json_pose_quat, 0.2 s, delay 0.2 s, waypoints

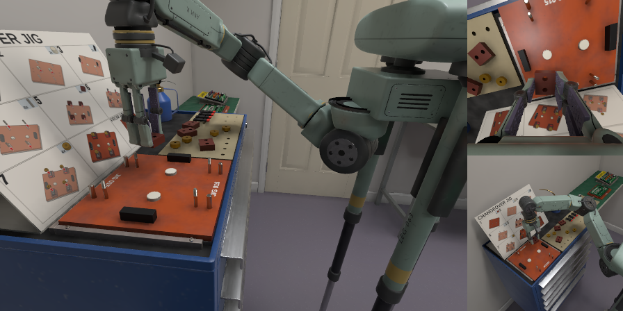R 656 160 97, -2 -1 -100, 25 97 -1, 35. Base. Camera 448 582 260, 9 -90 -43, -99 -11 3
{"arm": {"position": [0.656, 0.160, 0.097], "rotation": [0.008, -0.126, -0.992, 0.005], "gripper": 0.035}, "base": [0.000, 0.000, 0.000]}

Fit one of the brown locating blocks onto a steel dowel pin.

{"arm": {"position": [0.692, 0.254, 0.090], "rotation": [0.002, -0.032, -0.999, 0.001], "gripper": 0.026}}
